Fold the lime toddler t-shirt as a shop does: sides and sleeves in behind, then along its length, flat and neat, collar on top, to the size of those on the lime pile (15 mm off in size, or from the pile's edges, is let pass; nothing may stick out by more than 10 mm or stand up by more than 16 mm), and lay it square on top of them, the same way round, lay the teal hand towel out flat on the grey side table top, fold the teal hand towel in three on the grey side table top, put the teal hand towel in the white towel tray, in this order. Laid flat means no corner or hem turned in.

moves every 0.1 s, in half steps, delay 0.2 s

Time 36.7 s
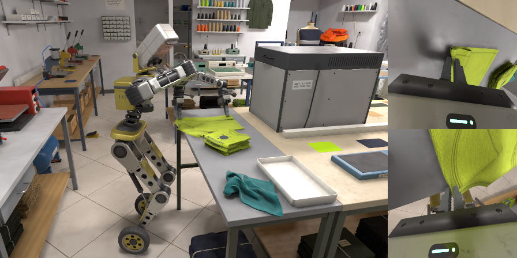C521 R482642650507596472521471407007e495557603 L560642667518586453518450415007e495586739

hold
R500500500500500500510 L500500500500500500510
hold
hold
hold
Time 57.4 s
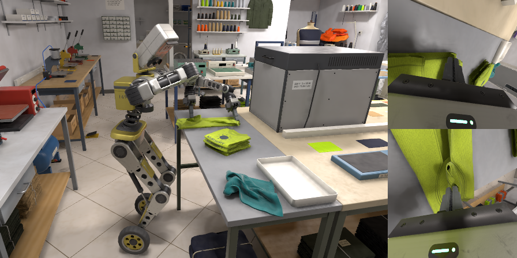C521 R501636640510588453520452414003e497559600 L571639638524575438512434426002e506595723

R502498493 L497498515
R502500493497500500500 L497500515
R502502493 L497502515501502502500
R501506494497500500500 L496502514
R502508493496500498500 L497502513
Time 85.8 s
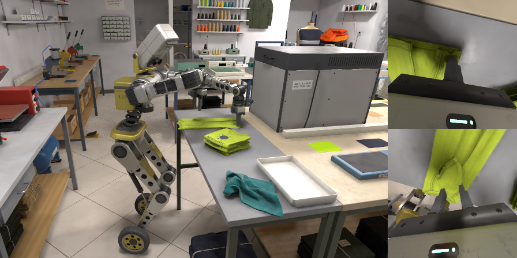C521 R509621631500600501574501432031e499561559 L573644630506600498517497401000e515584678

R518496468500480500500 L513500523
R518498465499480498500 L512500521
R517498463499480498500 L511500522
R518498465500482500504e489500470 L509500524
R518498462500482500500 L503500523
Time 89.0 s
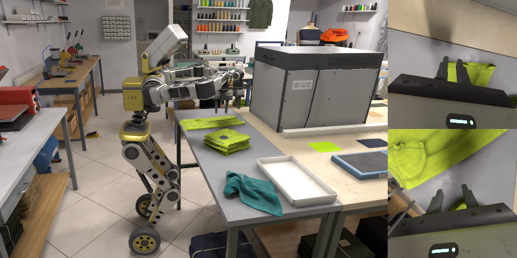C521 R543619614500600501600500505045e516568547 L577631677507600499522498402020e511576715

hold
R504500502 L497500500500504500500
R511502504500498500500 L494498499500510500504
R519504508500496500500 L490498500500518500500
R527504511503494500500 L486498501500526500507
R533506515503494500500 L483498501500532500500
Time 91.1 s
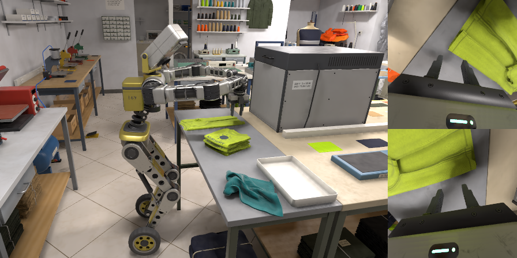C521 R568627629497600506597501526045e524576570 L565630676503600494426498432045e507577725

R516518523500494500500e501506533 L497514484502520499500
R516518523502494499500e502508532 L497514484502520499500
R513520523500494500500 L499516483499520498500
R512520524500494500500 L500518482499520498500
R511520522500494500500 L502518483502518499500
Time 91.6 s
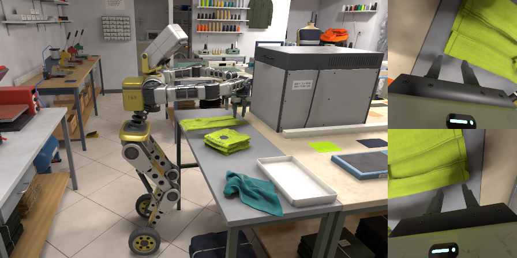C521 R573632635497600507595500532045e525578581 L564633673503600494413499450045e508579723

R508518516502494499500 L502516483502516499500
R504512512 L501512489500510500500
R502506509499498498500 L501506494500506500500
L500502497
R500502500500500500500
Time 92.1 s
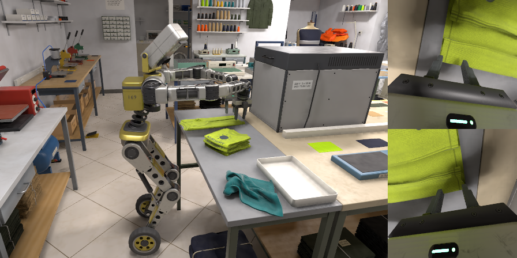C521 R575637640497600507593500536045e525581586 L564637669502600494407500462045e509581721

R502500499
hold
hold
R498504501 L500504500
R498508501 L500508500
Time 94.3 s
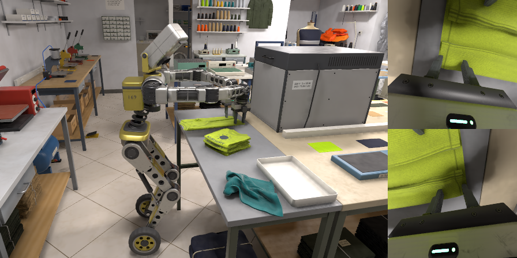C521 R575644641497600506593500537045e525585587 L564644669502600494407500463045e510585720

R500504500
R500506500 L500508500
R500506500
R500506500
R500508500
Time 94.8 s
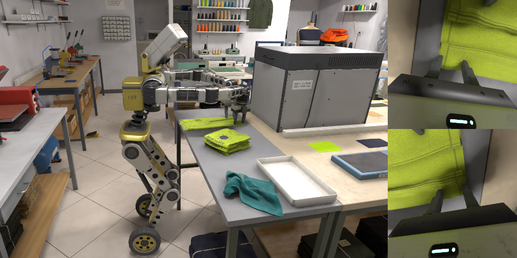C521 R575645641498600506593500537045e525585587 L564645668503600494407500463045e510585720

hold
L500510500
R498508501
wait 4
R500508500500500500494 L499508498498500501494
hold
L500510500
R500510500
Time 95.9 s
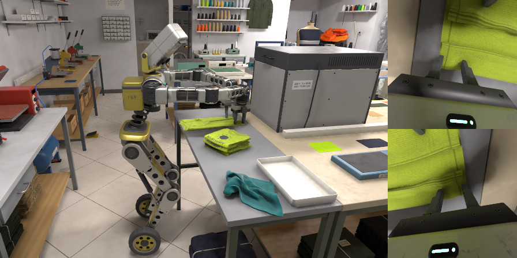C521 R575645641498600506593499536045e525585587 L564645668503600493407500463039e510585720

hold
hold
R500508500501500502494 L500510500500500500494
hold
R500510500
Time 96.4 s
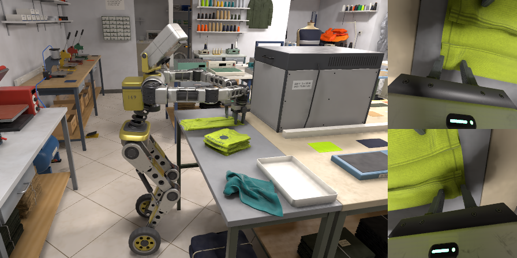C521 R575645641498600507593499536033e525585587 L564645668503600493407500463033e510585720

hold
R500510500498500501495 L500510500501500502495
hold
R500510500500500500494 L500510500498502501494
hold
R500510500500500500493 L501510502500500500493
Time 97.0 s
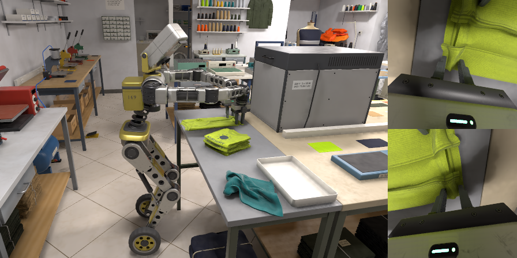C521 R575645641498600506593500536023e525585587 L564645668503600494407501463023e510585720

hold
R500508500500498503494 L498510501501500502494
hold
R500510500500500500496 L498510501500500503495
hold
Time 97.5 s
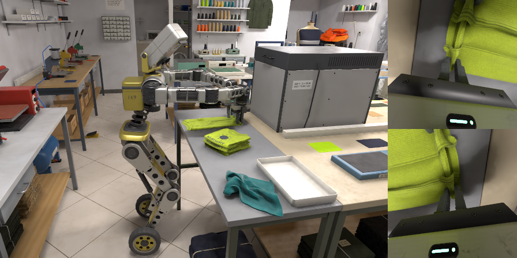C521 R575645641498600507593500537012e524585587 L564645668503600493407501464012e510585720

R500510500498500501495
R500510500500500503495
hold
L500512500
R500510500500500500500
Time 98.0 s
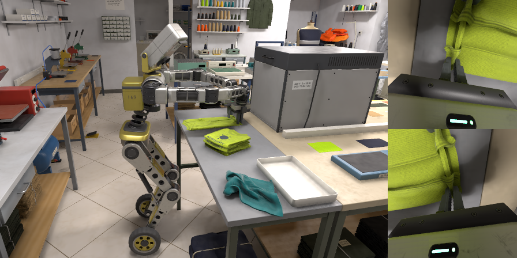C521 R575645641498600507593500537006e524585587 L564645668503600493407500464008e510585720

hold
hold
L500510503
hold
hold
R500512500 L500512500
R500510500
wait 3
L501510502
R500512500
hold
R500510500
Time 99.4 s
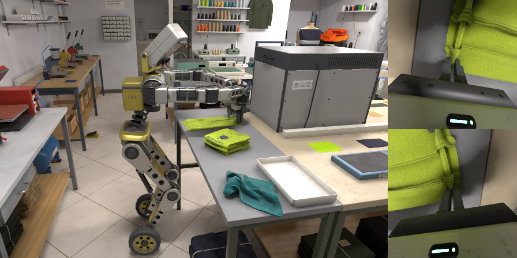C521 R575645641498600507593499537006e525585587 L564645668503600493407500464008e510585720

hold
hold
hold
hold
hold
hold
hold
R500512500
hold
R500510500 L500512500
hold
hold
L498510501
L500510503500500500500
hold
hold
hold
R500512500
hold
R500510500
hold
hold
hold
hold
hold
hold
hold
R500512500
hold
R500510500
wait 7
R497504500 L498504501
R496496498500500500500 L497496500
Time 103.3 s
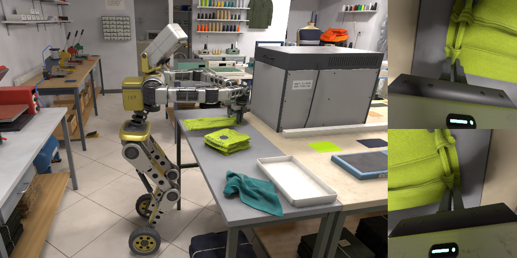C521 R575645641498600507593499537006e525585587 L564645668503600493407500464008e509585721

R493482498 L493482498502500499500
R489466496500500497500 L489466496
R486454496502500496500 L486454496502500496500
R484454493502502496500 L485454494502500496500
R481458492502502496500 L482458491502502496500
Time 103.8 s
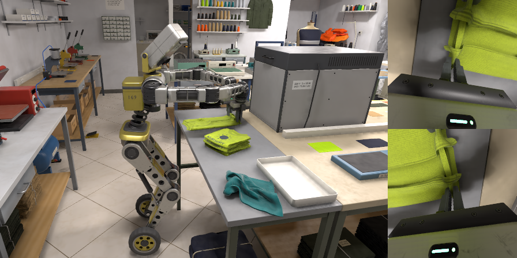C521 R573640640500600507593498537006e525583583 L563639668504600494407502464008e509584721

R478462492502500496500 L480462491502502496500
R478466492502500496500 L478466492502500496500
R477470491 L475470492502500496500
R477472491502500496500 L475472492
R474472490 L476472489502500496500
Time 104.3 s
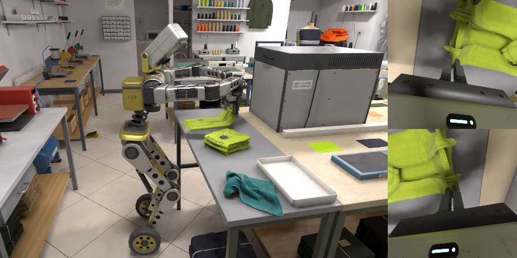C521 R567628638504600509593493536006e524577573 L556628665509600496407507465008e507577724

R473474489502502496500e493482469 L473474489502500496500
R473476489e492480471 L471478490502502496500e494482505
R470480488500500497500 L471480490e494480505
R470482488502500496500 L470480488500500497500
R469484487 L469484487502500496500
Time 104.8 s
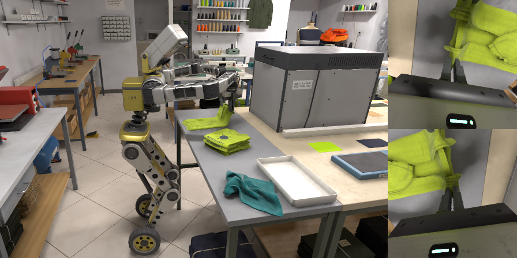C521 R560622635507599510593489535006e523573566 L550622663512599497407511466008e506574726

R470486488502500496500 L471486487502500496500
R482492494 L484492493
hold
R500500500
L500500500
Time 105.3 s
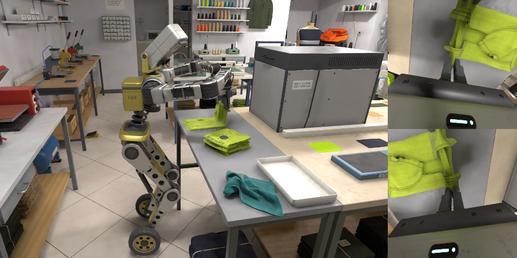C521 R553618632511599511593486535006e521571559 L543618660515599498407513465008e505571726

hold
hold
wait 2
R486496496502502499500 L485496494500502497500
R471492490500502497500 L471492490502502496500
R466490487502500496500 L467490488502500496500
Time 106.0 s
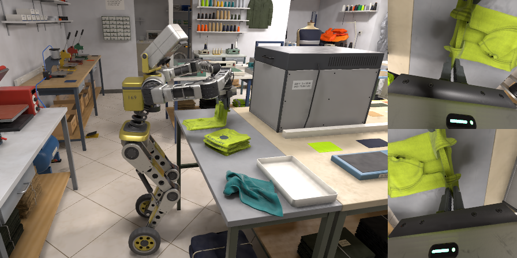C521 R553618632511599511593486535006e521571559 L543618660515599498407513466008e505571726

R466494487502500496500 L469492487502500496500
R466496487502502496500 L467496485502500496500
R466498487502500496500 L466500487502500496500
R467500488502500496500 L467500488502502496500
R467502488 L467500488502502496500
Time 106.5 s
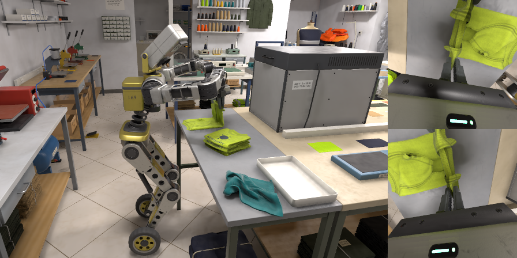C521 R543616628515598513592481534006e518570551 L533616656520598500408518467007e505568726

R467502488500500497500e489492480 L467504488
R469504487502500496500 L469506487500500497500
R469510487502502496500 L469508487502500496500
R470512488502502496500 L470512488502500496500e502488490
R470514488 L471514490502500496500e504492489
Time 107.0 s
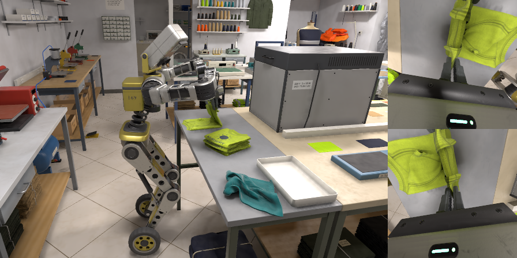C521 R535617625519597514592478533006e516569547 L525617653523597501408522467007e505568725

R470516488500500497500 L471516490502502496500e506498488
R471520490502500496500 L473520489502502496500
R474520490502500496500 L473520489502500496500
R474522490502500496500 L474522490502500496500
R475524492502502496500 L475524492
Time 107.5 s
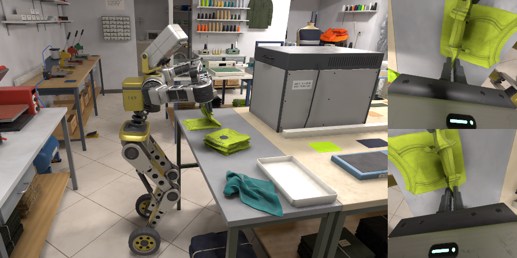C521 R526622622523596515591473532006e513571541 L517622650527596502409527469007e507566720

R477528491502502496500 L478526492500500497500
R480530491500500497500 L480530491502500496500
R481536492500500497500 L481536492
R482540494 L482540494
R485540494 L485540494
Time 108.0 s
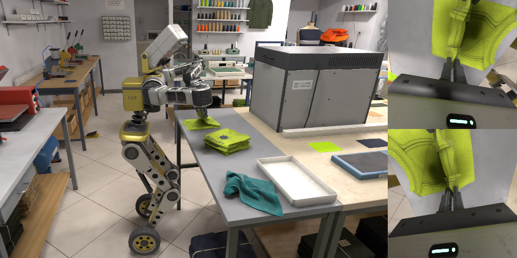C521 R520630620526595516590470531006e513575539 L511630647530595504410530469007e510569715

R488536494 L488538494
R492528496 L490528498
R494518499 L494518499
R497510500
hold
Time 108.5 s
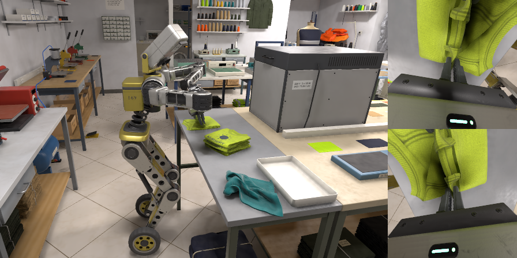C521 R517639618526595516590470531006e513580538 L508639646530595504410530469008e512574712

hold
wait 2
R500494500 L500496500
R500490500 L500492500
R500484500 L500486500
R498480501 L500480500
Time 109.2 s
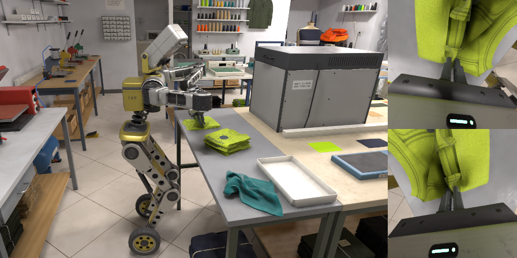C521 R517639618526595516590470531006e513580538 L508638646530595504410530469008e512574712

R497480500e498484501 L498482501
R497484500e498484501 L500486500
R496492498 L500492500
L500498500
R496506498 L497506500
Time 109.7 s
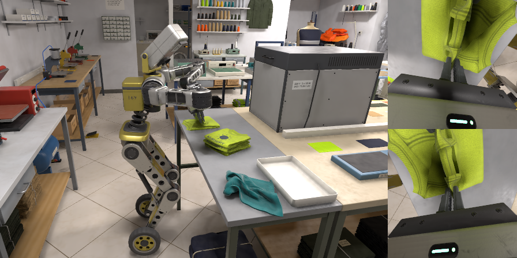C521 R516634618526595516590470531006e512577538 L507634646530595504410530469007e511572713

R493512498 L494512499
R492516499 L492516496
R492518499 L492518496
R495516497 L493516498
R496512498 L496512498
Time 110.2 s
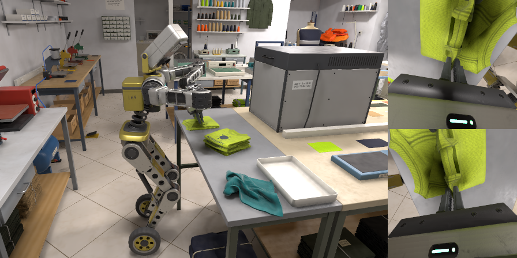C521 R515636618526595516590470531006e512578538 L506636646530595504410530469007e512573712

hold
R500502500 L500502500499500498500
hold
hold
hold
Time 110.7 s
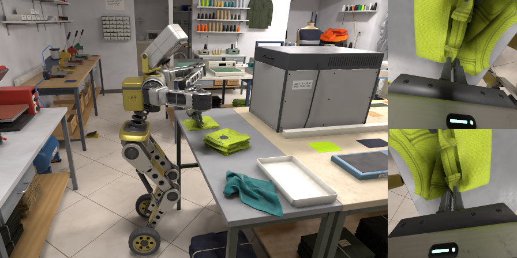C521 R514638618526595516590470531006e512579538 L505639646531595503410530469008e512574711

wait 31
R499500498500500503503 L500500500501500502505
R497500500498500504511 L497500500500500503510
R498500501498500504500 L499500498498500504500
R500500500498500504509 L500500500498500507509
R499500498499500506500 L500500500
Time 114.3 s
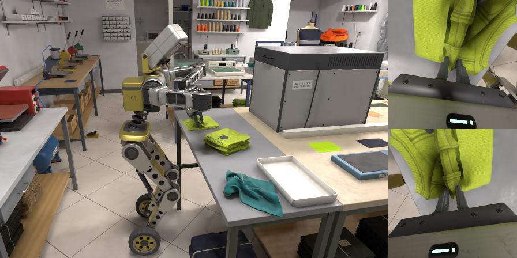C521 R514638618524596515591472531017e513579538 L505638646529596503409528469018e512575712

R499500498499500506503 L497500500498502504503
R500500500496500508500 L497500500496500508500
R501502502494500512500 L500500500496500514500
R500502500494500515500 L502502499494500515500
R500502500495500517504 L502502499494500515504
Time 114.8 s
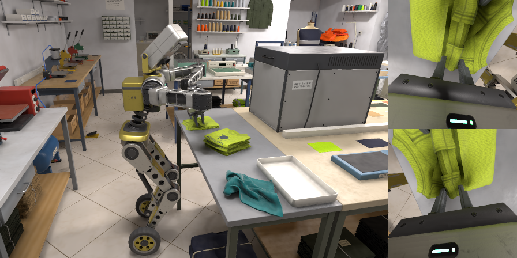C521 R514638618518597514592478532029e513579538 L505638646523597501408522469029e512575714

R500502500495502517500 L500502500495500517500
R500502500494500515500 L501502502495500517500
R499500498494500515500 L498502501494500515500
R494500499496500514500 L494500499494500515500
R487500497496500514500 L486500496496500514500
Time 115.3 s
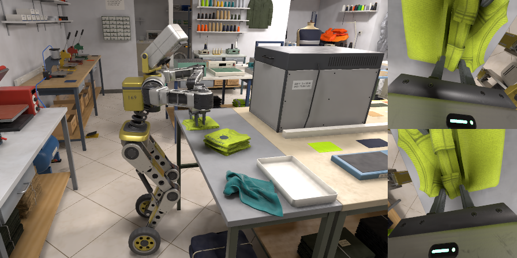C521 R514639617503600508595494532033e514579541 L505639646508600496405506468033e510579719

R481500492496500514500 L481500492496500514500
R478500492496500511500 L478500492496500511500e500502500
R477500491496500511500 L477500493496500511500
R475500492498500510500 L475500492498500510500
R478500492498500507500 L477500491498500507500
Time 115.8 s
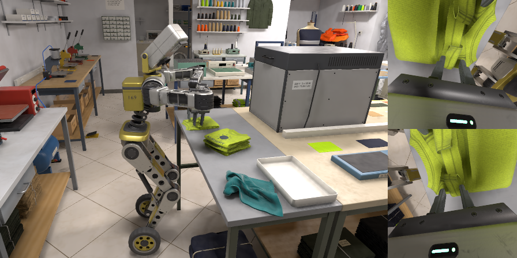C521 R509639616491600505595507532033e515580542 L501639644496600492406493468033e509581721

R478502492498500507500e498494501 L475500492498500507500
R475502492498500507497 L477500493498500507497
R475500492498500507500 L477502493498500507500
R478500492498500507500 L478502492498500507500
R479500494497500505500 L479500494498500507500
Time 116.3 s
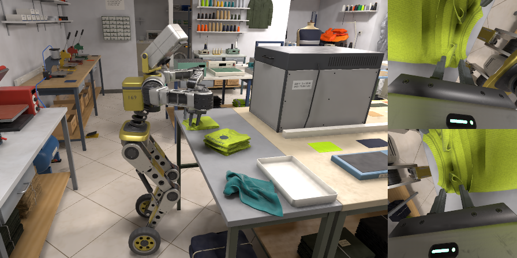C521 R503639614484599502594514532030e514580541 L494639642489599489406486468031e510582719

R481500495497500505500 L482500494497500505500
R483500495498500507500 L485500494498500504500
R489498496 L488498494498500504500
R491490495 L489490496
R492484496 L490484498
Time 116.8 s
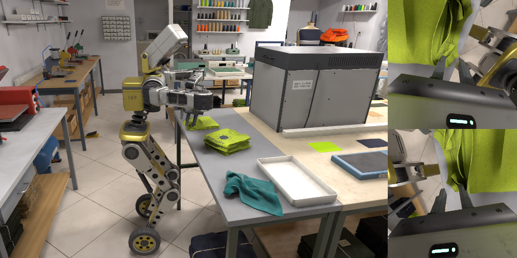C521 R498639612479598500593520531030e514580540 L489639640483598487407480469030e510584718

R493478498 L493478498
R494476499 L496476498
R497484500 L497484500
hold
hold
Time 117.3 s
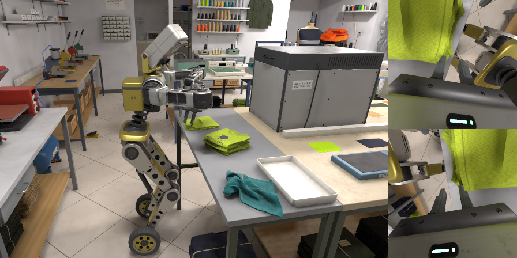C521 R496634612479598500593520531030e513578539 L487634640483598487407480469030e511582718

hold
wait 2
R508500504 L510500502502500499500
R519500508502500496500 L519498505502500496500
R534498513502500490500 L533498512504500492500
R545498517503500487500 L545498517504502486500
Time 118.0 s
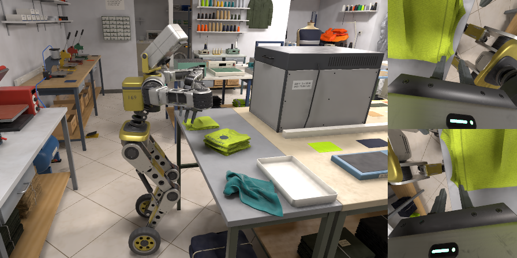C521 R498634612480598501593519531030e513578540 L489634640484598488407481468030e511581718

R552498520504502486500 L551498518505502483500
R551500518506502485500 L550498516505502483500
R543500514506502482500 L544500513506502485500
R536500512505500483500 L537502511504500486500
R529506507502500490500e501496502 L529506507502500490500e497490503
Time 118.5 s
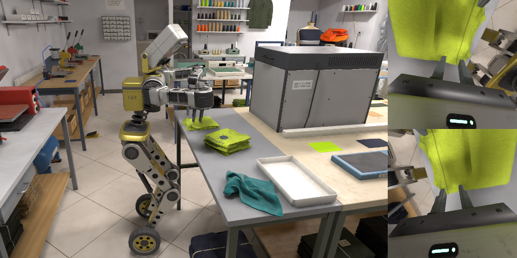C521 R509634617491600505595507531030e515577542 L501633644496600492405494469030e509579721

R525516505e502500499 L523514507
R518524503 L517522505
R511528504 L513528503
R505522503 L507524502
R503514500 L503514500
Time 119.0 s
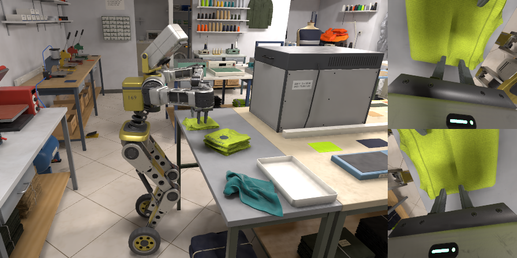C521 R516638618497600506595501531030e516579543 L508638646501600493405499470030e509579722

L500506500
hold
R500500500
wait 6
R500502500 L500502500
R500504500 L499504498
L499504498
